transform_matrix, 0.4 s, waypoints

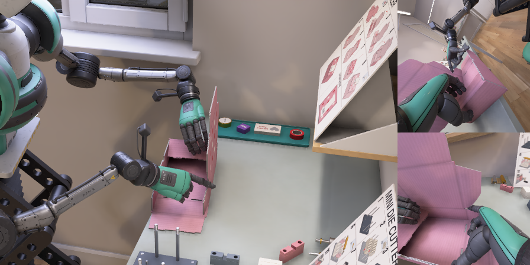R 464 4 850, 13 68 -72, 98 -22 -2, 96, tips 17 -38 106, 23 129 112, 6 34 83, -9 31 78, -19 32 73. L 500 194 856, 35 -27 -90, 16 96 -22, 46, tips 15 -17 125, 20 -77 125, 4 -77 126, -12 -78 122, -27 -80 109. Base. Camera 504 -1256 1704, 0 88 -48, 100 1 2
right matrix: 0.171 0.976 0.133 0.464 0.702 -0.215 0.678 0.004 0.691 -0.023 -0.723 0.850; gripper: 0.096; thumb: 0.017 -0.038 0.106; index: 0.023 0.129 0.112; middle: 0.006 0.034 0.083; ring: -0.009 0.031 0.078; little: -0.019 0.032 0.073
left matrix: -0.923 0.164 0.349 0.500 0.069 0.961 -0.268 0.194 -0.380 -0.223 -0.898 0.856; gripper: 0.046; thumb: 0.015 -0.017 0.125; index: 0.020 -0.077 0.125; middle: 0.004 -0.077 0.126; ring: -0.012 -0.078 0.122; little: -0.027 -0.080 0.109
base: 0.000 0.000 0.000

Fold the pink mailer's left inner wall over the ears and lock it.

right matrix: 0.173 0.976 0.131 0.464 0.705 -0.215 0.676 0.004 0.688 -0.024 -0.725 0.846; thumb: 0.014 -0.035 0.108; index: 0.022 0.127 0.112; middle: 0.006 0.033 0.083; ring: -0.009 0.031 0.077; little: -0.017 0.033 0.073
left matrix: -0.927 0.173 0.334 0.503 0.090 0.964 -0.251 0.194 -0.365 -0.202 -0.909 0.853; gripper: 0.042; thumb: 0.015 -0.018 0.125; index: 0.021 -0.077 0.126; middle: 0.004 -0.072 0.126; ring: -0.012 -0.073 0.122; little: -0.027 -0.076 0.109
